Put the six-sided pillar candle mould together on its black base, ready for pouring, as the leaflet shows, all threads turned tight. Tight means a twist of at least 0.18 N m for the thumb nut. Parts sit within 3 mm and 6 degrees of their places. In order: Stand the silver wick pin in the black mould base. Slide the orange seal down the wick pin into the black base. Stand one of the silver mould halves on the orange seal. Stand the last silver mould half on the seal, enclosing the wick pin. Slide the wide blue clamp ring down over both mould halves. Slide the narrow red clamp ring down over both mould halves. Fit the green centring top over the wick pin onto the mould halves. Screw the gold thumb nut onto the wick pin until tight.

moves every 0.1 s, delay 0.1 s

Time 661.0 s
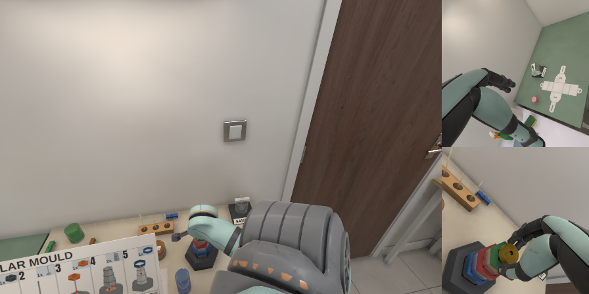C533 R481661362500600500488500599031t512517605i520561605m506561605e547624301 L377547151500600500592500460081t513510603i518411604m503410605e443547103 E433533

R501499501500477500500
R501499501499456500500
R501499500499447500500
R501500500499445501500
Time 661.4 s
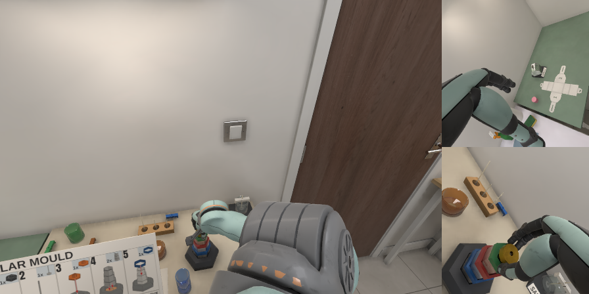C533 R481661362501600501438500579031t512517605i520561606m506561605e562609315 L377547151500600500592500460081t513510603i518411604m503410605e443547104 E433533

R500500500498445501500
R498499499498447501500
R499498501499455501500
R502497505500465500500e479463531
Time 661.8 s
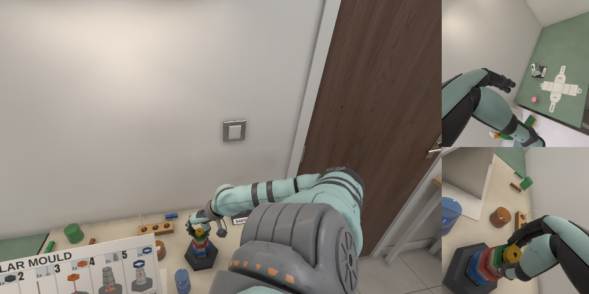C533 R481661362501600500400501507032t512517605i520561606m506561605e561577342 L377547151500600500592500460081t513510603i518411604m503410605e443547103 E433533

R501497505500468500500e492507503
R500498500499463501500e493527495
R500498499499453501500
R500498499500447500500t500506500i500494500m500495500
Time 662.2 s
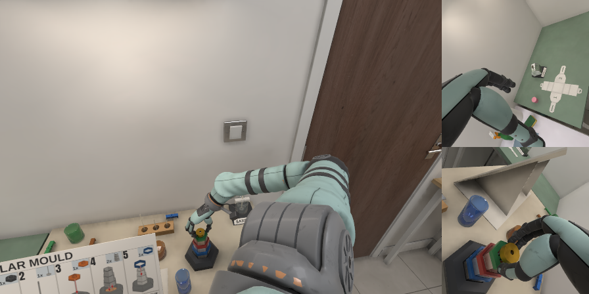C533 R481661362500600500416500447031t512517605i520561606m506561605e555583343 L377547151500600500592500460081t513510603i518411604m503410605e442547103 E433533

R499498500500445500500
R498499501499457499500i500494500m500495500
R499499501500480499500t500501500i500498500m500499500
Rt500506499i499497499m500497499
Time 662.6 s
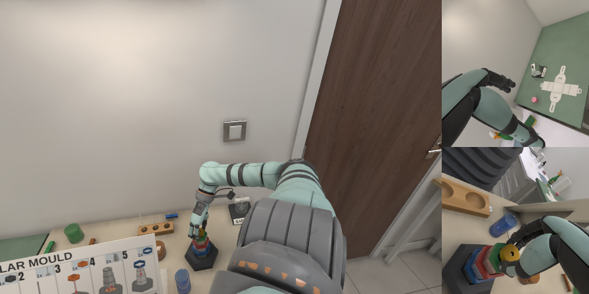C533 R481661362500600500451500413025t513520605i521557606m506558606e544587347 L377547151500600500592500460081t513510603i518411604m503410605e443547103 E433533

Rt500511497i499494498m500495498
Rt500515496i499492498m500494498
hold
Rt500514496i499492498m499493498
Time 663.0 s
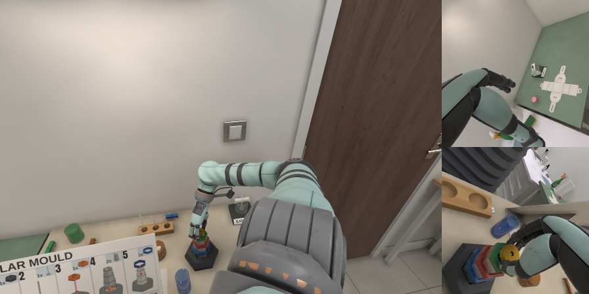C533 R481661362500600500451500413023t513522605i521557606m506558605e544587348 L377547151500600500592500460081t513510603i518411604m503410605e443547103 E433533

R500499500500504500500
R500499500500523500500
R500499500500544499500
R501499500500553500500
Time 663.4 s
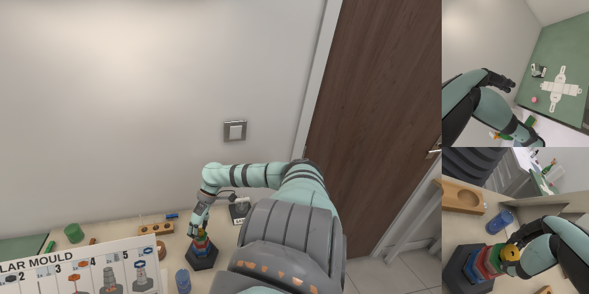C533 R481661362501600500424501435022t511522604i521556605m505558605e551585345 L377547151500600500592500460081t513510603i518411604m503410605e443547103 E433533

R502499500501553501500
R501499501501546500500e519475498
R500499501500538500500
R498500499500534501500t503514497e509493496
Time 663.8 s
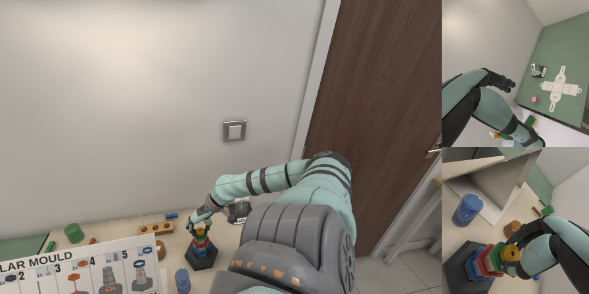C533 R481660363501600500400501499022t511522604i521556605m505558605e559575344 L377547151500600500592500460081t513510603i518411604m503410605e442547104 E433533

R497500497500537501500e523538466
R499499499500546500500
R503499502501553500500e507580432
R502499502502556500500e485580430
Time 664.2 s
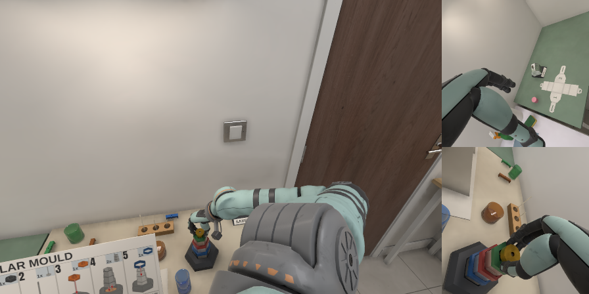C533 R481661362500600499428501569022t511522605i521556605m505558605e565599323 L377547151500600500592500460081t513510603i518411604m503410605e442546103 E433533

R500499501501556500500
R499499500501555499500t504513496
R498500500501541499500t502506499i499496499m500497499
R498500500500519499500t499500500i500500499m500500499
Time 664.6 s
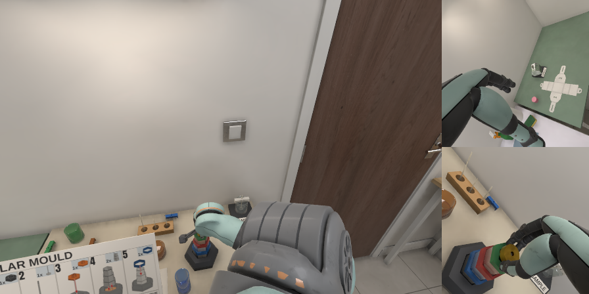C533 R481661363499600500487500599023t512521605i521556605m505558605e549623301 L377547151500600500592500460081t513510603i518411604m503410605e443547104 E433533

Rt499499500i500501500m500501500
Rt499499500i500502500m500502500
Rt500498499i500502500m500503500
Rt500497500i500504500m500504500
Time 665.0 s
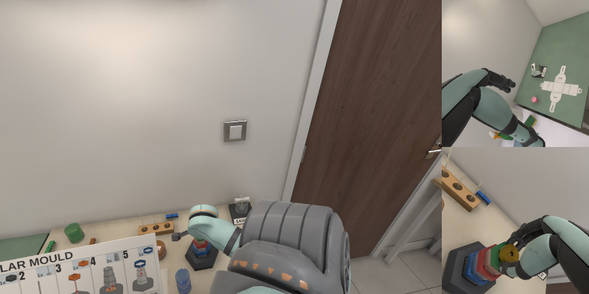C533 R481661363500600500489500599027t511519605i521558605m505560605e546625300 L377547151500600500592500460081t513510603i518411604m503410605e443547103 E433533

R500499500t500496500i500504500m500502500
Rt500498500m500501500
R499499500500485500500t501499500
R499499501500463500500i499500500
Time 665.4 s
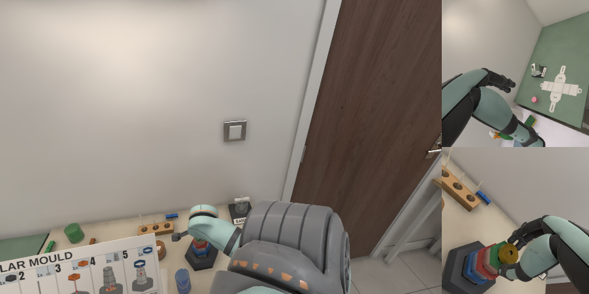C533 R481661363500600500480500598033t511516605i521562605m505562605e550623302 L377547151500600500592500460081t513510603i518411604m503410605e443547104 E433533

R501500501500449500500m501500500
R502500500499445500500
R501499500498445500500
R500499499498445501500t501501500
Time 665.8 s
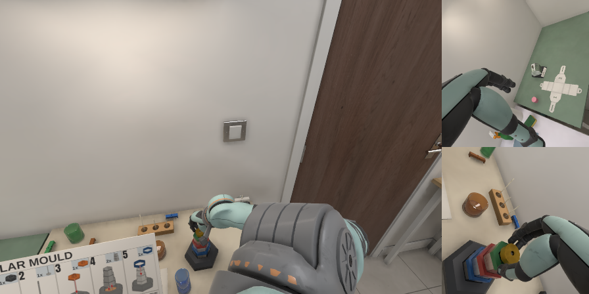C533 R480661362501600500410501544033t512516605i520562605m506562605e565597325 L377547151500600500592500460081t513510603i518411604m503410605e442547103 E433533

R499499499498451501500
R501498504500462500500
R501498506500468500500e487490513
R500497502499466500500e495524495
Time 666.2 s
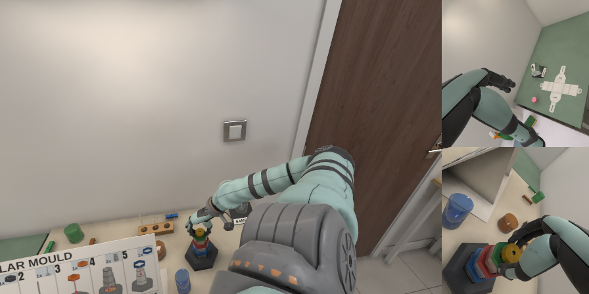C533 R481661362502600501400502494032t513517605i520562605m506562605e560576343 L377547151500600500592500460081t513510603i518411604m503410605e443547103 E433533

R501498499499457501500
R500498499499449501500t500504500i500497500m500497500
R499498500499445500500t500505500i500495500m500495500
R499499501500450500500t500505500i500495500m500495500
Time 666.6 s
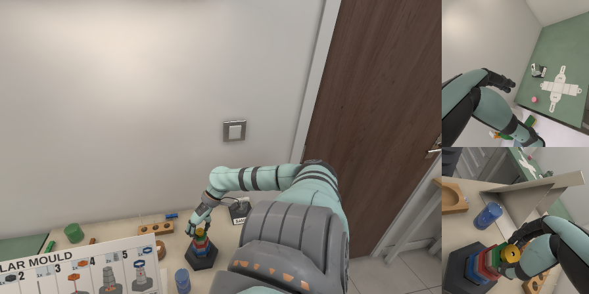C533 R481661362500600500430500429027t513520605i520560605m506560605e549586345 L377547151500600500592500460081t513510603i518411604m503410605e442547103 E433533

R499499501500470499500t500505500i500495500m500497500
Rt500501500i500499500m500499500
R501498500t500506498i499497499m500497499
Rt500511497i499495499m500495498
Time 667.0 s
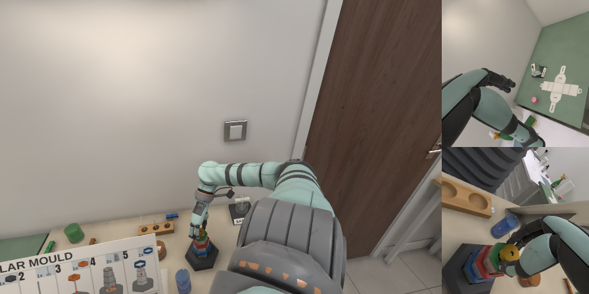C533 R481661362500600500451500413025t513520605i520558606m506558606e544587347 L377547151500600500592500460081t513510603i518411604m503410605e443547103 E433533

Rt500515495i499493498m500493497
Rt501514496
Ri499493498
R500499500500512500500
